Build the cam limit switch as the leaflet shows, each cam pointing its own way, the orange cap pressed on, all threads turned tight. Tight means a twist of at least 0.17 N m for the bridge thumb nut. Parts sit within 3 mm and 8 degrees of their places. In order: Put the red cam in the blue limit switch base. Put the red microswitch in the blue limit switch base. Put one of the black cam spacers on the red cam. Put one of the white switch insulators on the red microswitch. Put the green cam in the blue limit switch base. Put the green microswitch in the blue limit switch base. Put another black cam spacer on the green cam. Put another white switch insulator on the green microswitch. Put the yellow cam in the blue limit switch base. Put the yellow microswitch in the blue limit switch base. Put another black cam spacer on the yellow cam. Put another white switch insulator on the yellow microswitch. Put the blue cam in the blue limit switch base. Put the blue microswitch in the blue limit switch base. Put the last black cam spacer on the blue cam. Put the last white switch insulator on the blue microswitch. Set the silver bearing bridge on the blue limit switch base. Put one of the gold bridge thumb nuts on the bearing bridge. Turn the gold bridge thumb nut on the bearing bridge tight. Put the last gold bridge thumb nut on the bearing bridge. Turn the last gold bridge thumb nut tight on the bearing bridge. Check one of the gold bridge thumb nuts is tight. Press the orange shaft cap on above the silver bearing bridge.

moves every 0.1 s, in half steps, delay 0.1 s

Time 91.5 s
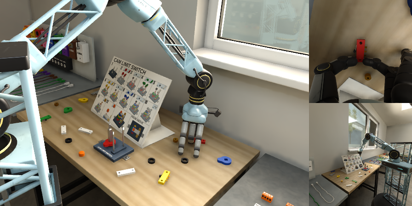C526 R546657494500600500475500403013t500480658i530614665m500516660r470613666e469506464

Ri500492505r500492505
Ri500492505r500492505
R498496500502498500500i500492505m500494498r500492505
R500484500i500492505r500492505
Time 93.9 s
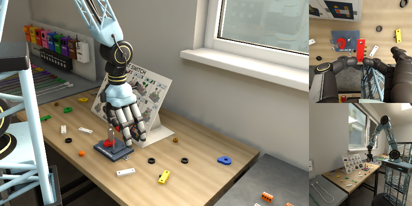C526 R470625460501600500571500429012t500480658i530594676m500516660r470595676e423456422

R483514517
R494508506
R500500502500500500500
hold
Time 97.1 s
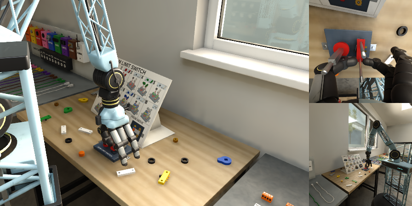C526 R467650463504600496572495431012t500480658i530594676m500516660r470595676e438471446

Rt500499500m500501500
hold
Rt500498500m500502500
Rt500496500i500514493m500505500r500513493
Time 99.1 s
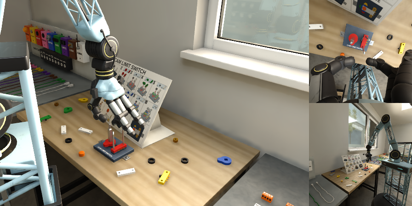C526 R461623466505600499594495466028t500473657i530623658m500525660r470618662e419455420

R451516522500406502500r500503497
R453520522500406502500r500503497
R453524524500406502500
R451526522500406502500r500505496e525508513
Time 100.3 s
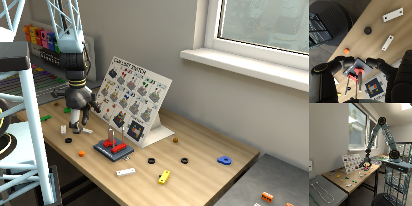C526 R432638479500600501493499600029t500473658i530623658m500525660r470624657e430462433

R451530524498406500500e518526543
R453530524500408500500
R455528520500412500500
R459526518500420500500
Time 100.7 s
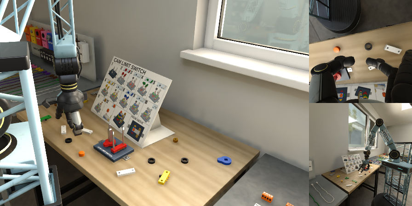C526 R422644484500600500434500575029t500473658i530623658m500525660r470624657e433467442

R467520516500436500500
R477514513500456500500
R488508507500476500500
R496504502500490500500
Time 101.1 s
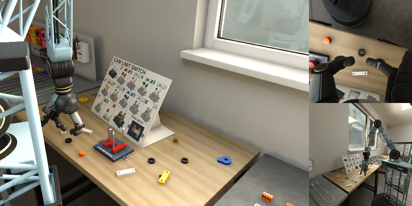C526 R417648486500600500412500548029t500473658i530623658m500525660r470624657e434470448

hold
hold
hold
hold
R496508500
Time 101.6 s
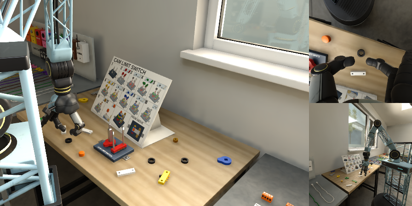C526 R417648486500600500412500547029t500473658i530623658m500525660r470624657e434470448

R494516500
R492528500
R494532500
R494530500
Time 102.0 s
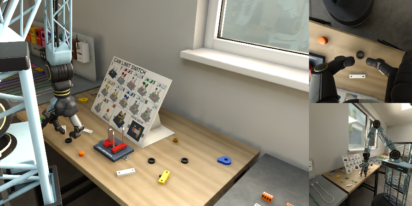C526 R416653486500600500412500547029t500473658i530623658m500525660r470624657e431473453

R498524502
R500518500
R500514500t500502500m500498500
R500510500t500505500m500495500
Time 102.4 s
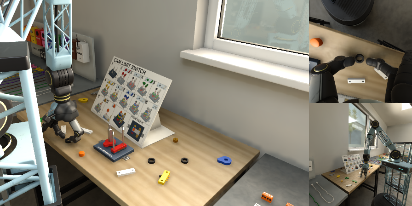C526 R416657486500600500412500547028t500473658i530623658m500524660r470624657e428476459

hold
Rt500504500m500495500
Rt500499500m500495500
Rt500499500i500501499m500498499r500499501
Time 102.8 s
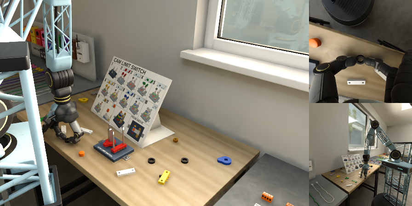C526 R416657486500600500412500547020t500476658i530623658m500520661r470624657e428476459

Rt500501498i500498502m500496497r500494505
Ri500495504r500493506
Rt500504499i500494505m500496499r500492506
Rt500504499i500494505m500495499r500492506
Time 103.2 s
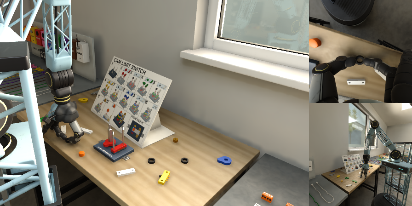C526 R416658486500600500412500547019t500476657i530617664m500518659r470618663e428476459

Ri500496503m500494498r500492506
Rt500505498i500495503r500492505
R500496500i500495503m500493497r500492505
R500484498i500495504r500492505
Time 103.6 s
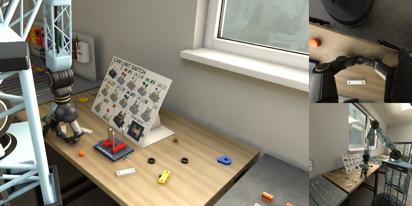C526 R415657486500600500412500547018t500477658i530610668m500518660r470611667e428476459

R504468498i500492505r500492505
R510450496500502500500r500492505
R526432493500504500500i500497502r500492505
R545416488500508500500i500498501r500493504e521450395
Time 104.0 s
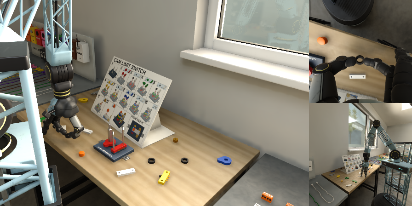C526 R418648486500600501412500548018t500477658i530603673m500518660r470601674e433470447

R561408485498510500500e495444388
R567404485498512500500e471444390
R573410483500512502500i500498501r500499500e459452402
R583418482500514502500e460460416
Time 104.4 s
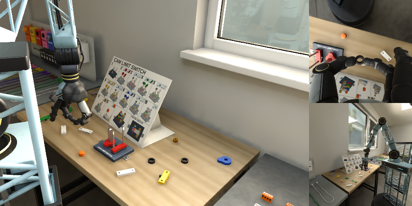C526 R431629483500600500416500555018t500477658i530601674m500518660r470597676e429459425

R595442479500516500500
R607474475498518500500i500498500r500498500
R607504475498518500500
R593520478498516500500i500498501
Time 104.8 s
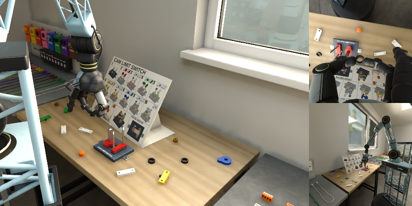C526 R451622478499600500423499564018t500477658i530599675m500518660r470594676e431457417

R569524485500512498500i500496502
R541524490
R520518495500502498500
hold
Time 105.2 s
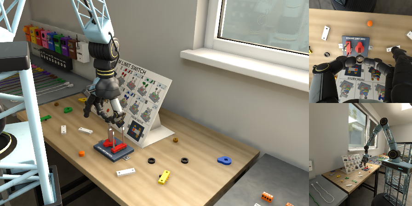C526 R461627476500600500427500568018t500477658i530595676m500518660r470594676e437460419

hold
hold
hold
hold
R498504500
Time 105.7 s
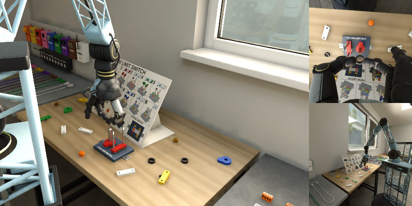C526 R461627476500600500427500568018t500477658i530595676m500518660r470594676e437460419

R498508502
R498516502
R500520502
R500524500
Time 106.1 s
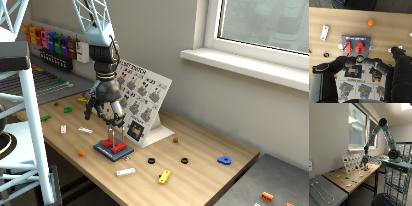C526 R461630476500600500427500568018t500477658i530595676m500518660r470594676e439461421

R500526500
R500528500
R500528500
R500536500
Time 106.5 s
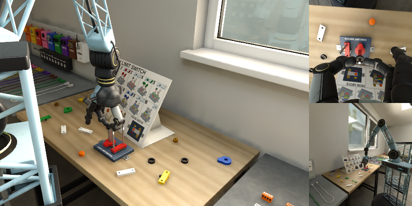C526 R461635476500600500427500568018t500477658i530595676m500518660r470594676e442463426

R500544498
R500552500
R500554500
R498544500
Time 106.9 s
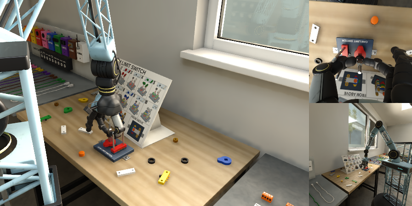C526 R461645476500600500427500568018t500477658i530595676m500518660r470594676e447469434

R498528500t500504499m500495498
R500510500t500501499m500498499
Rt500499500m500501500
hold
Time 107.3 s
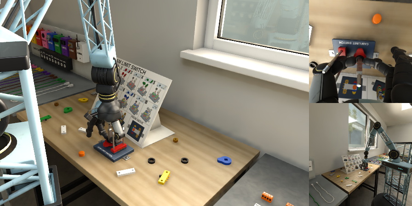C526 R461649476500600500427500568018t500476658i530595676m500518660r470594676e448471438

Rt500498500m500502500
Rt500497500i500511494m500505500r500511495
Rt500496500i500517491m500506500r500520489
Ri500520488r500517490
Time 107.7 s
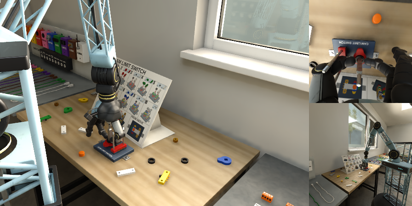C526 R461649476500600500427500568025t500474658i530604672m500523660r470604671e448471438

Rt500499500i500516489r500515490
Ri500512490r500511492
R500492500i500508493r500509493
R500480500i500505495r500506495
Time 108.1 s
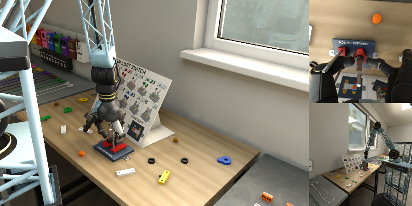C526 R461649476500600500427500568029t500473658i530620661m500525660r470619661e448471438

R500458498r500504497
R500436498i500502499
R500418500500502500500
R500412500
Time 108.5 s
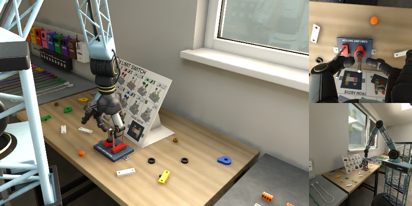C526 R461637476500600500427500568029t500473658i530625656m500525660r470625657e442464427

R488424507500494500500t500504500m500497500
R467446520500482502500t500502499i500499501m500498499
R438480541498466502500t500503499i500496503m500495498r500497503
R413514558498454500500t500502500i500500499m500498500r500500499
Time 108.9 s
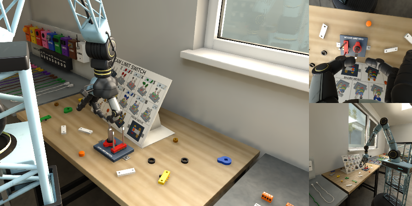C526 R456625479500600501422500562025t500475657i530624657m500523659r470625657e436459419

R397540569500446500500t500500501i500501499r500500499e509524567
R390548571500444500500t500502499i500497502m500497499r500497502e512532577
R393548569500442502500t500499500i500501499m500501501r500502499e506536584
R391548569500442502500t500501500i500500501m500498500r500501500e496538588
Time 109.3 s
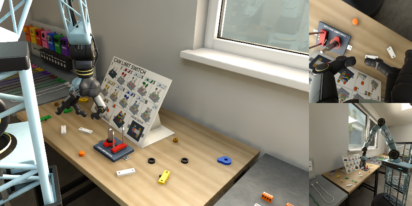C526 R433634493501600499403501525020t500476657i530621659m500520659r470623658e435465435

R391548569502442502500i500503498m500501502r500502498e490540590
R395546569502444500500i500502499m500501501e484542587
R405540561502450500500r500501499e482540581
R417534552502458500500r500503497e483538567
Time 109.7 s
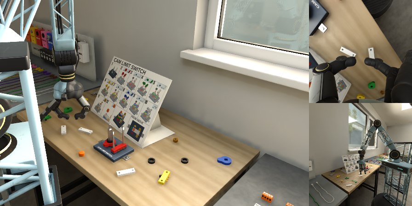C526 R412643507501600499401501486021t500477658i530625657m500521660r470621660e432473453

R438526539502466502500r500503497e486530549
R457518526502476502500r500504496e490522534
R477510515502488502500
R490504506500496500500
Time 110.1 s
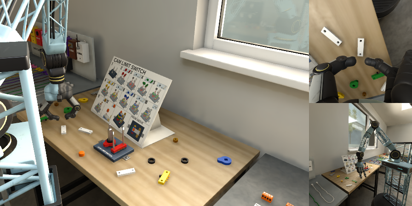C526 R402647512500600500405500469021t500477658i530624658m500521660r470621660e430478461

hold
hold
hold
hold
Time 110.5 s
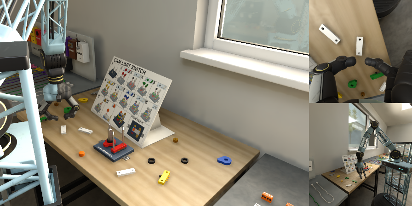C526 R402648513500600500405500468021t500477658i530624658m500521660r470621660e429478461

R502512500
R502526498
R502540498
R502542498
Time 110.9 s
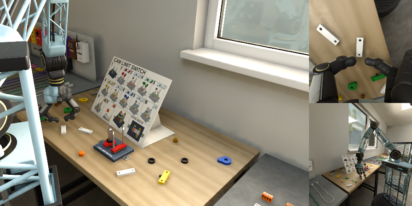C526 R402652512500600500405500469021t500477658i530624658m500521660r470621660e429480465

R502534500
R502522500t500502501m500498500r500504497
R500512500t500505501m500495500
R500506500t500505500m500495500
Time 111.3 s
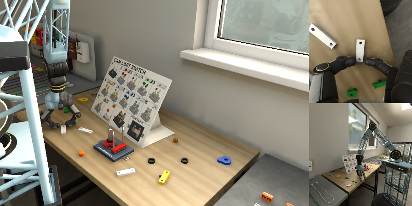C526 R402657512500600500405500468018t500478658i530624658m500519660r470623658e428484469

Rt500504500m500495500
R500500500t500499499m500499499
Rt500501499i500499500m500496498r500498502
Rt500501498i500496503m500495497r500493506
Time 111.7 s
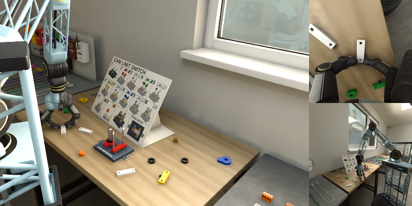C526 R402658512500600500405500468014t500480658i530623659m500517660r470624657e428484469

R500500500500502500500t500503499i500495504m500495498
Ri500497502r500494505
Ri500499501m500495498r500493505
Rt500504498i500499501m500494497r500492506
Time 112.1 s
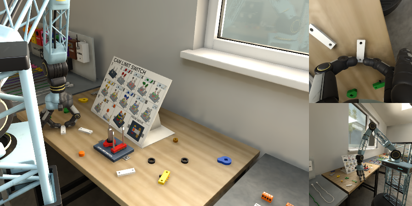C526 R402658512500600500405500469013t500480658i530612667m500516660r470616664e427484469

Ri500498501m500493497r500492506
R500494500i500497502r500492505
R500484500
R504468496500506500500i500495503r500493505
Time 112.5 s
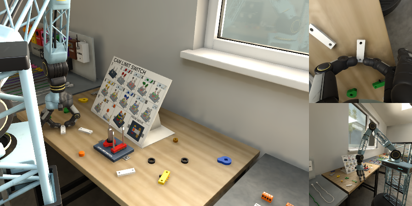C526 R402656512500600500405500469013t500480658i530610669m500516660r470608669e428483468

R510452490500518500500r500492505
R523444481500542500500i500495503r500494503
R538444470500570500500i500495503r500499500
R548446464500590500500r500498501
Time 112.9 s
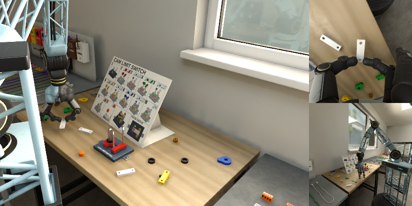C526 R405647510500600500401500488013t500480658i530605672m500516660r470601674e429477461

R552448460500596500500r500496502
R550448460500598500500
R550448458498598500500
R552448458498598500500i500499500r500497501
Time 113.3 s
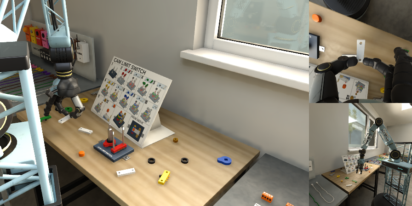C526 R417635501500600501420499560013t500480658i530602674m500516660r470599675e423465444

R552448458498596500500
R552450460498596500500i500498501r500497501
R550450460498596500500i500497501
R550458458498598500500
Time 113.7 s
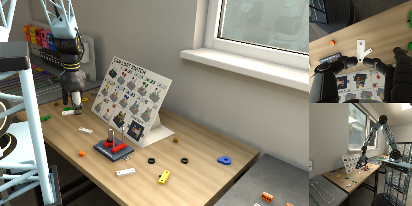C526 R428625493500600500476500597013t500480658i530600674m500516660r470595676e418458431

R550468458500598500500
R552480460500598500500i500496501
R552490460498596500500
R552496460498596500500
